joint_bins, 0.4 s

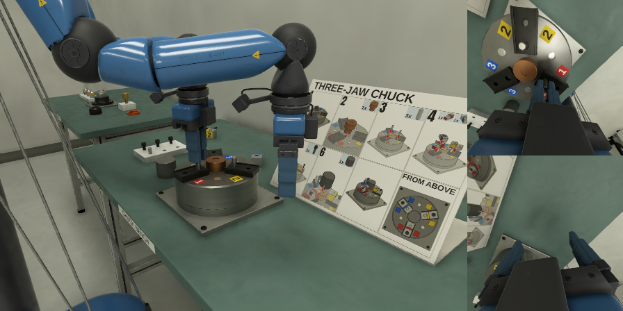R joints 15 17 79 0 -95 13, 524 -335 142, 0 0 -100, -47 -88 0, 94. L joints -48 18 74 0 -92 1, 395 -132 130, 0 0 -100, -72 -69 0, 10. Torso joints 845. Base. Camera 276 -839 398, 26 90 -35, 96 -29 -3

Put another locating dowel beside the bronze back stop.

128 128 128 128 128 128 255 128 128 122 128 134 128 1 128 128 128 128
